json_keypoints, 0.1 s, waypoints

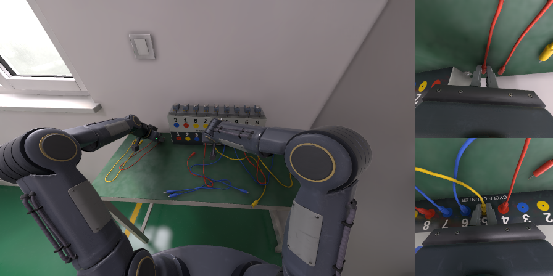R 576 0 855, 61 0 -79, -1 100 -1, 11. L 615 304 816, 52 -24 -82, 42 91 0, 10. Base. Camera 52 6 1334, 75 5 -66, 6 -100 0
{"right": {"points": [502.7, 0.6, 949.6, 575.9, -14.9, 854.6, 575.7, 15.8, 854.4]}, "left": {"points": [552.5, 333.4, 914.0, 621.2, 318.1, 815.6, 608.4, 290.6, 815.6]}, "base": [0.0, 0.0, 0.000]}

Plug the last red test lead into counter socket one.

{"right": {"points": [505.2, -0.4, 951.7, 577.1, -10.4, 855.7, 577.0, 9.9, 855.6]}, "left": {"points": [553.8, 334.0, 912.8, 620.1, 314.3, 814.2, 611.7, 296.2, 814.2]}, "base": [1.1, 0.0, 0.000]}
